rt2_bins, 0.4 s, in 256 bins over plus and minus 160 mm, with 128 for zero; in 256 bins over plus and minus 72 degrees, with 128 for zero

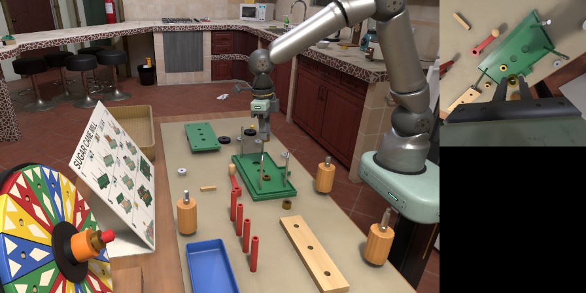R 504 -72 174, -10 7 -99, -59 -80 0, 24. Base. Camera 848 803 592, -20 -87 -45, -98 22 1

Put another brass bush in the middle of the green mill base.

0 130 121 56 128 129 128 254 128 128 128
